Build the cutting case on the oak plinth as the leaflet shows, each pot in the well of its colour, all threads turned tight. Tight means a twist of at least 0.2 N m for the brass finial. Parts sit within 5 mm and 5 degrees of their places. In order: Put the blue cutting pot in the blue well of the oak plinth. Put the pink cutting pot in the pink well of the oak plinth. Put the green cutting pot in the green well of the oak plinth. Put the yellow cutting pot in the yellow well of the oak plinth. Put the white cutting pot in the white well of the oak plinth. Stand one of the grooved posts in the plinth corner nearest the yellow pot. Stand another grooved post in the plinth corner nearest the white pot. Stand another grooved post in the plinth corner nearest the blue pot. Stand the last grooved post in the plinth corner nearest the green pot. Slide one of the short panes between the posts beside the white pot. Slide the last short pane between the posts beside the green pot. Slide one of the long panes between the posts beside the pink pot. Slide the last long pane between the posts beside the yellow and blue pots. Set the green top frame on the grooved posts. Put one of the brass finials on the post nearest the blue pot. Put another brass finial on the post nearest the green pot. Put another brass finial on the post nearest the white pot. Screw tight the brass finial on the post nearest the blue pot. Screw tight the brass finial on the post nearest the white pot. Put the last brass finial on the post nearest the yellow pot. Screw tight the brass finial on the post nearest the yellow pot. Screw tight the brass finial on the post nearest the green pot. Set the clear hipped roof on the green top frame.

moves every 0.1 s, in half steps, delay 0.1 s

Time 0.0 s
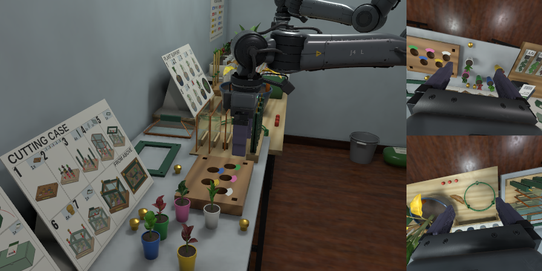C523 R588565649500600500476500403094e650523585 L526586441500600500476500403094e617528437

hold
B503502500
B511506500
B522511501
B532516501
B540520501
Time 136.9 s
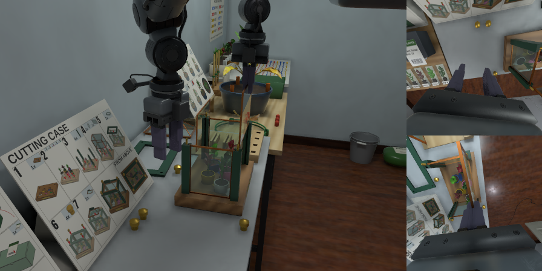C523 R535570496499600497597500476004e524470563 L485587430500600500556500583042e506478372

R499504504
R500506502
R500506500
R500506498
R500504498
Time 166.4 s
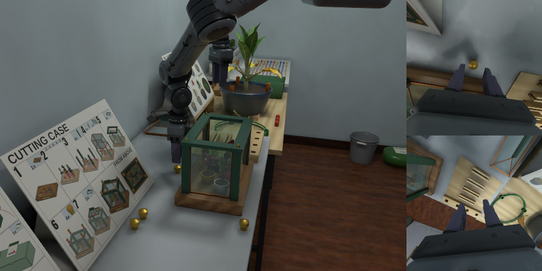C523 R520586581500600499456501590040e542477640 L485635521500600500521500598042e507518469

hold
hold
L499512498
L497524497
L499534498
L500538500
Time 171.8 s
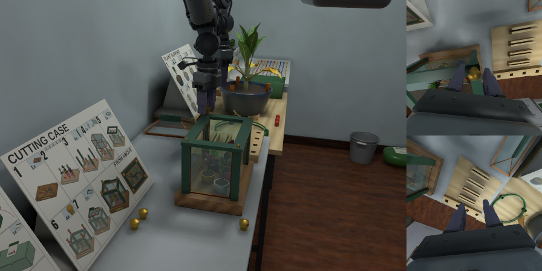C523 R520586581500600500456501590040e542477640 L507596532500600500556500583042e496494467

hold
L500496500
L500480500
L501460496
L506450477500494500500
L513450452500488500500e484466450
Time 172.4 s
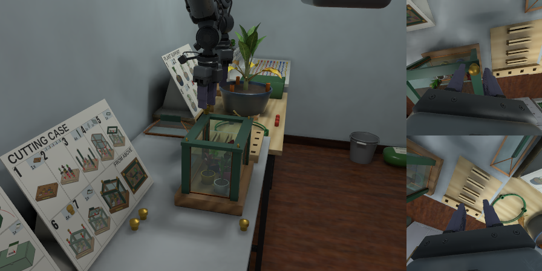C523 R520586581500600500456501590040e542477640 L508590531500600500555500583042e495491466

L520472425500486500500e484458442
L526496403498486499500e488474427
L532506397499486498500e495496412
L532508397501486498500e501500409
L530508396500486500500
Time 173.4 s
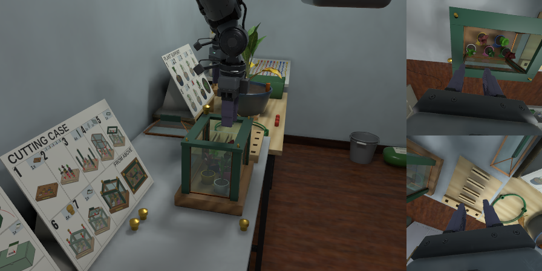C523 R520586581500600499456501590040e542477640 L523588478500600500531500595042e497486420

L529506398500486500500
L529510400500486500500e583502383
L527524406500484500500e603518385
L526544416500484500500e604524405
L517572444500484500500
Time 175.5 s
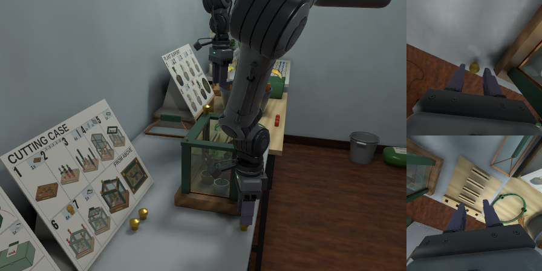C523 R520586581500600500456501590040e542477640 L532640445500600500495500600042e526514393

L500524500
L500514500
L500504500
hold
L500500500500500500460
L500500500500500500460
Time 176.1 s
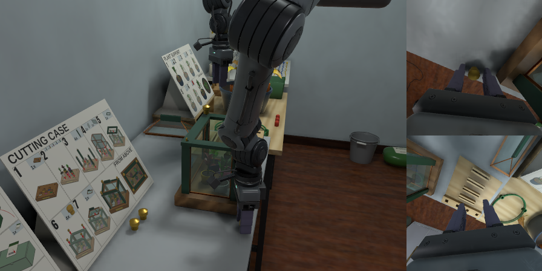C523 R520586581500600500456501590040e542477640 L532646446500600500495500600042e526517396

L500500500500500500460
hold
hold
L500500500500500500474
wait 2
L500478500
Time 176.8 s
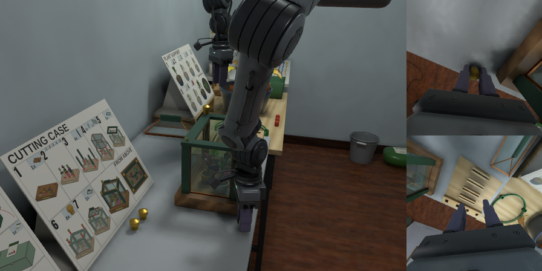C523 R520586581500600500456501590040e542477640 L532646446500600500495500600025e526517396

L500454500
L499426498
L500404500e502444461
L500394500e502440463
L499392502
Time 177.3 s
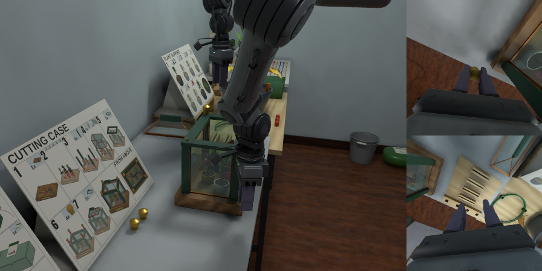C523 R520586581500600499456501590040e542477640 L532627446500600500495500600025e527508388

L502394509
L504396518
L503396526
L504398532e465468515
L506410549498502499500e437478543
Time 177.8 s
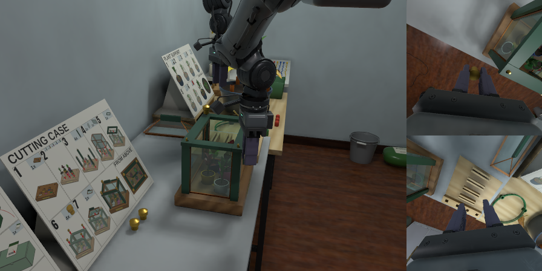C523 R520586581500600500456501590040e542477640 L532597450500600501495499600025e527495382

L507428568e414490574
L509456589e391492620
L512482603499502498500e387486654
L512496609e403480669
L515500607500502500500e432484664
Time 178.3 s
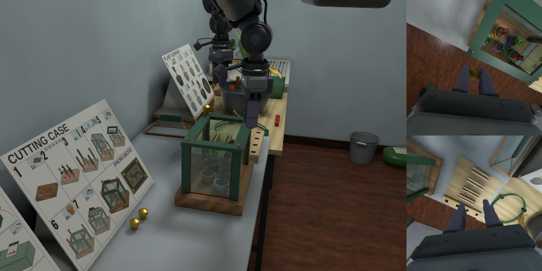C523 R520586581500600500456500590040e542477639 L535584473500600500496500600025e503491408

L515500607e456486656
L513498607e476484645
L512498609e488486629
L512500609e502482627
L513500607500502500500e510484617
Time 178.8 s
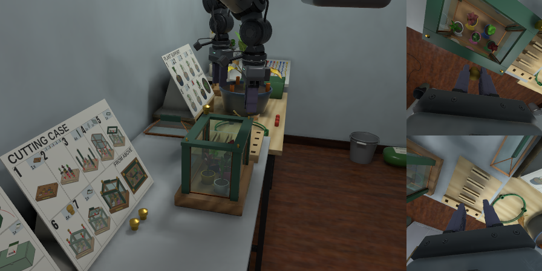C523 R520586581500600500456500590040e542477639 L538584503500600500497500600025e492487450

L513500601e517494598
L509506575e516506564
L505512543
L502510517
L501504504
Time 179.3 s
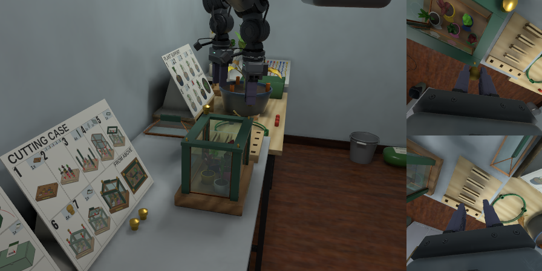C523 R520586581500600500456501590040e542477639 L541586523500600499498501600025e496486473

hold
hold
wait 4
L498510499
L499522498
L499528498
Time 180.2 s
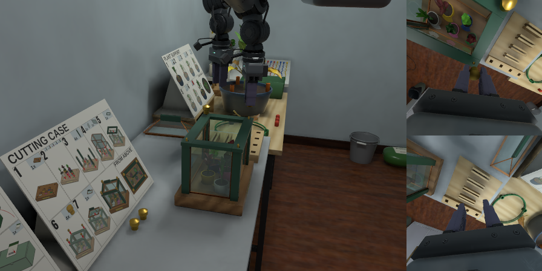C523 R520586581500600500456501590040e542477640 L541587523500600500498500600025e496487474

L500530500
L500526500
L500520500
L500516500
L500512500
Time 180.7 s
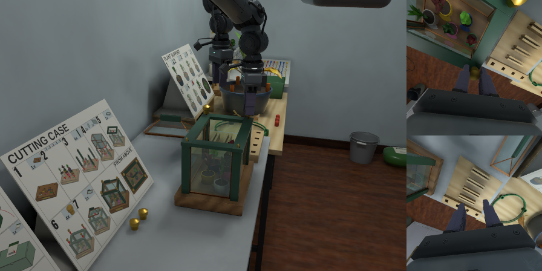C523 R520586581500600500456501590040e542477640 L541594523500600500498500600025e497492474

hold
hold
hold
L500502500500500500517
hold
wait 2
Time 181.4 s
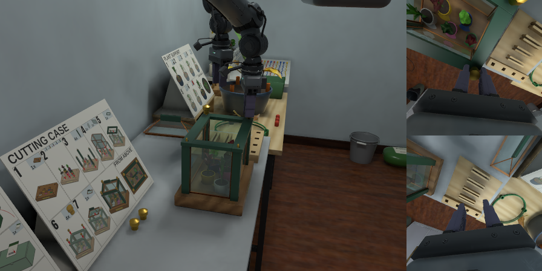C523 R520586581500600500456501590040e542477640 L541596523500600500498500600029e498493473

L500500500
hold
L500488500
L500470500
L490456491
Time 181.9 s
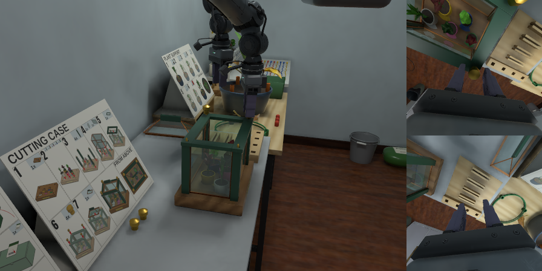C523 R520586581500600500456501590040e542477640 L541594523500600500498500600042e497492473

L473448476
L453456459
L437480442
L426496435
L423500432e490472406
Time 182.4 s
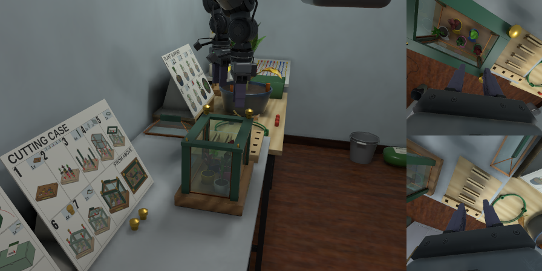C523 R520586581500600500456501590040e542477640 L529584512500600500498500600042e493483460

R498500493500490500500 L421500429e496472406
R494500478500474500500 L421500429e503476410
R491500463502458501500 L421500429e509478413
R488500453502444501500 L423500432e511478418
R487502449500438500500 L423504432
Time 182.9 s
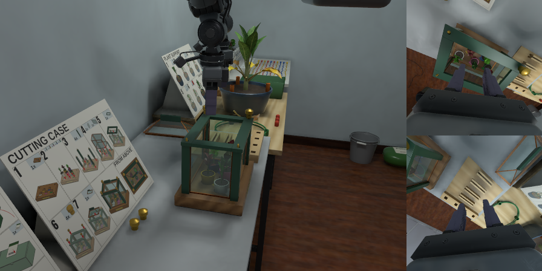C523 R518586575500600500436500577040e537477636 L507584493500600500498500600042e492476434

R487502447500438500500 L425508432500496500500
R487500447500436500500 L424520434500484500500
R485500446500436500500 L430538438500472500500
R485500446500438500500 L440558445499460502500
R485500446498438499500 L450576454499448502500
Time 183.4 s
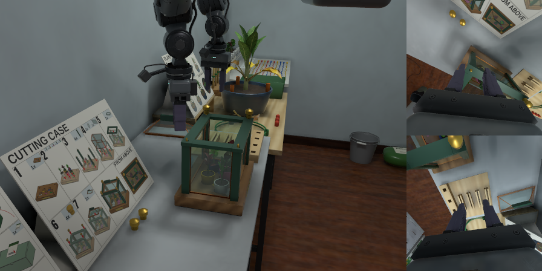C523 R515586560500600501403500525040e525477623 L486591475501600500482500598042e497476417

R485500446498436499500e464490447 L456586462500440500500e506552500
R487500449500436500500 L460588464500436500500
R487500447500436500500 L460588464499436502500
R488502445500438500500 L464588466499438502500
R485502446500438500500 L463588467499438502500
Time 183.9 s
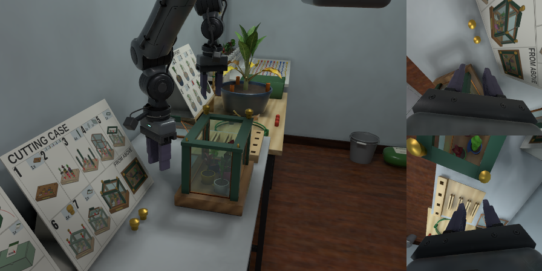C523 R511587545500600500407500464040e515475608 L474615464501600500431501572042e499492417

R485500446500436500500 L461588469499436502500
R488500451500442500500 L466576472499444502500
R490500460500452500500 L477556479500460500500
R493500473498468499500 L485532488502478501500
R497500489498486499500 L493512496501492502500
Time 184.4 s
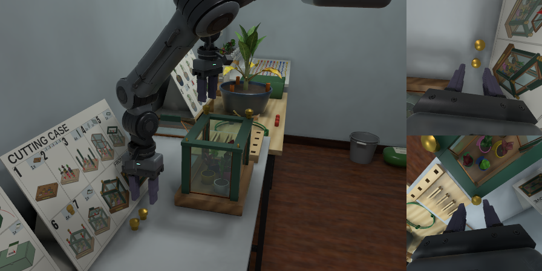C523 R507587532500600500437500422040e509474592 L466635456501600500405501531042e503509423

L499502502499498502500
L501500502
hold
hold
L498510499
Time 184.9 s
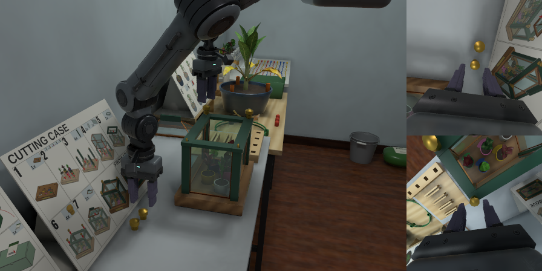C523 R507587532500600500440500420040e509474591 L466635456500600500404500529042e504510424

L496524499
L498534499
L499538498
L500534500
L500524500
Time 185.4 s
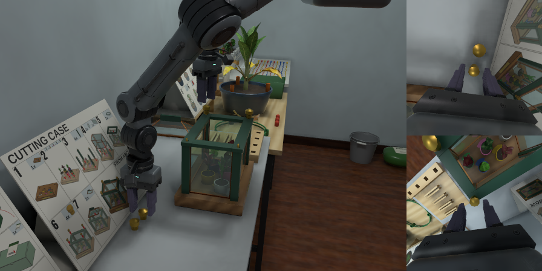C523 R507587532500600500440500420040e509474591 L465643456500600500404500529042e505516429

L500512500
hold
hold
L500500500500500500460
L498500499500500500460
L500500500500500500460
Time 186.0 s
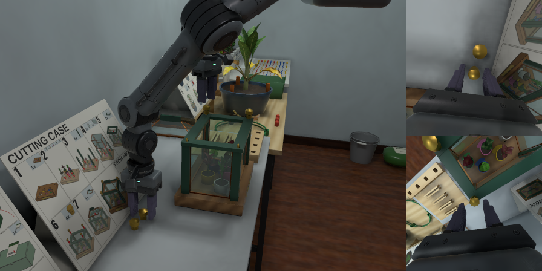C523 R507587532500600500440500420040e509474591 L465646456500600500404500529042e506518432

hold
hold
L500500500500500500471
hold
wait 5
L498482499500494500500
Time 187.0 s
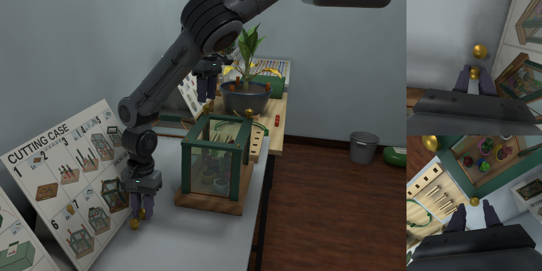C523 R507587532500600500440500420040e509474591 L465646456500600500404500529025e506518432

L500460500500486500500e488468468
L504432499500476500500e485450446
L514412502500466500500
L528406503501464498500
L544410507501464498500
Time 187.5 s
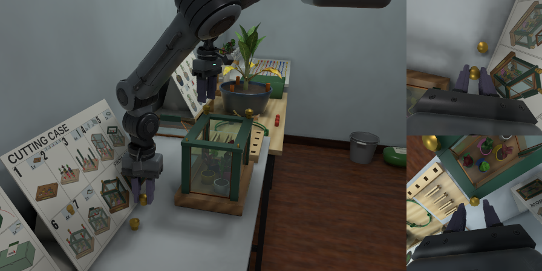C523 R507587532500600500440500420040e509474592 L466632456499600500401499511025e504508420

L551412509501464498500
L551412509501464498500e514460446
L553414510499462498500e511462457
L557416511499462498500e515468460
L563424513500462500500e516474465
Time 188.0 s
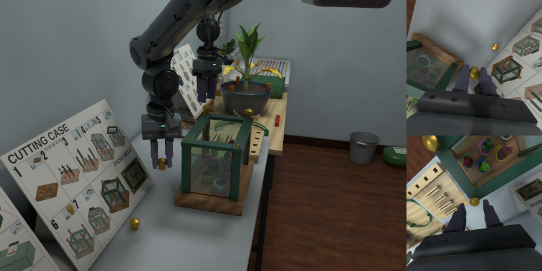C523 R507587532500600500440500420040e509474592 L480607458500600500403500477025e508497403

L571432513500460500500
L581442515501460498500
L591454516499460498500
L597468517499462498500e499492498
L596480519501462498500e490486508
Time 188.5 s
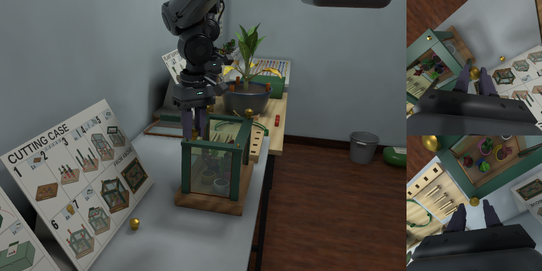C523 R507587532500600500440500420040e509474592 L500589462499600500418499442025e512492395

L596484519501462498500e480484520
L593486516501466498500e481494524
L567498512500476500500e487508519
L540508506500486500500
L518508503
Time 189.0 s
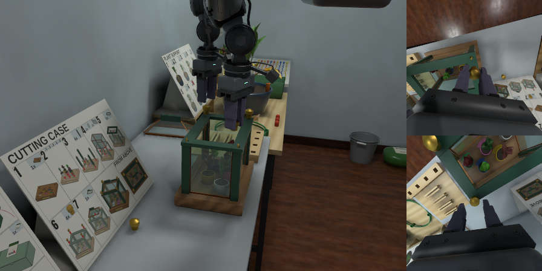C523 R507587532500600500440500420040e509474591 L526585467500600500441500419025e508492400

L504502501501498498500
hold
hold
L500512500
R500502500 L500522500
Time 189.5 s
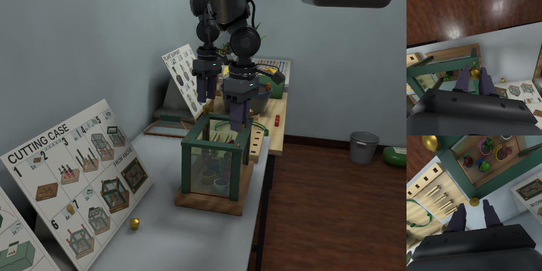C523 R507587532500600500440500420040e509474591 L527586467500600500443501418025e508492400

R501510498 L500528500
R501520498 L500530500
R501528498 L500528500
R500532500 L502522501
R501530498 L500514500
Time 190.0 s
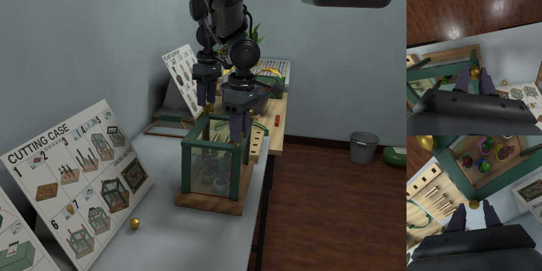C523 R507591531500600500440500420040e509476590 L527593467501600500443501418025e509497401

R501522498 L500510500
R500510500
L500502500
R500500500
R500500500499500502460
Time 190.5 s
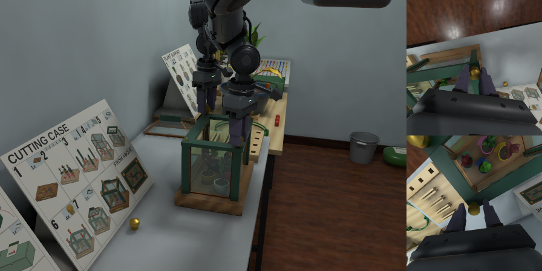C523 R507596531500600500440500420040e509480589 L527596467500600500443500418025e510498401

hold
hold
hold
hold
hold
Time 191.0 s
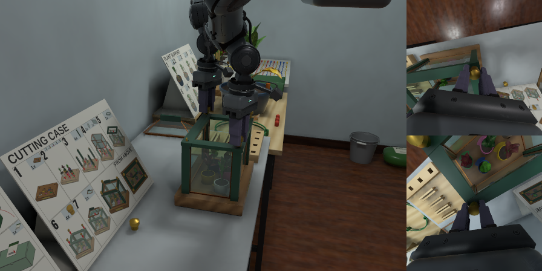C523 R507596531499600500440499420025e509480590 L527596467500600500443500418025e510498401

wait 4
R500502500501546498500 L500502500500546500500
R500502500501592498500 L500504500500592500500e489488510
R500502500500606500500 L500504500500608500500
R500502500500608500500e509528515 L500504500500608500500
R502502501500610500500 L500504500500608500500
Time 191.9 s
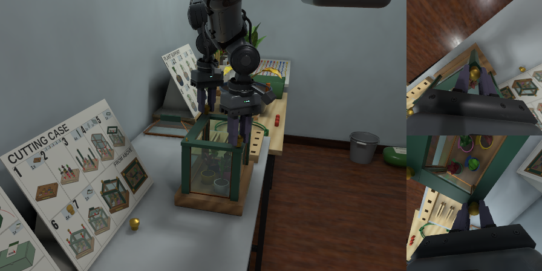C523 R507596531500600500407500463025e510485592 L527596467500600500408500460025e508496402

R502502501500610500500 L500504500500610500500
R500502500500608500500 L500504500500610500500e487486511
R500502500500608500500 L500504500500610500500
R500502500498608499500 L500504500502610501500
R500502500498608499500 L500504500502610501500e491484512
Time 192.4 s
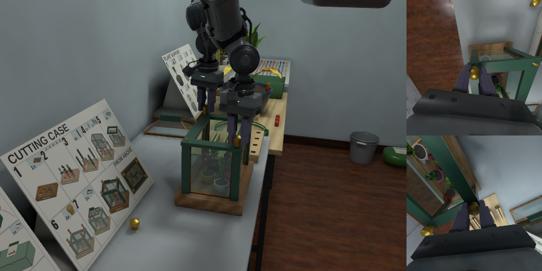C523 R507596531500600501422499562025e513493596 L527596467501600500419501559025e506492405

R500502500500608500500 L500504500500608500500
R500502500500608500500e511524507 L500504500500608500500e497500503
R502502501500608500500e501504502 L500504500502610501500e506508493
R500502500500606500500e500500500 L500504500502610501500
R501502498500608500500e498494499 L500504500500608500500e501504498
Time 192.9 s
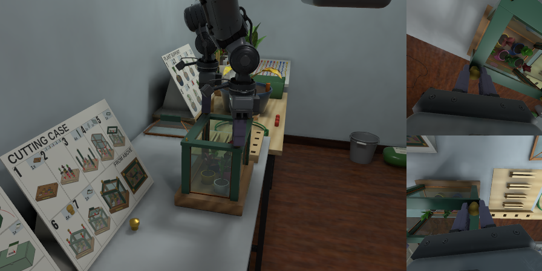C523 R507596531500600500514500599025e515499598 L527596467500600500510500600025e504490406

R501502498500608500500e500500500 L500504500500608500500
R501502498499608502500e501502502 L500504500502610501500e500500500
R500502500498608501500e501500502 L500504500502610501500
R500502500498608499500e503504503 L500504500500608500500e505510495
R500502500500608500500e500500500 L500504500500608500500
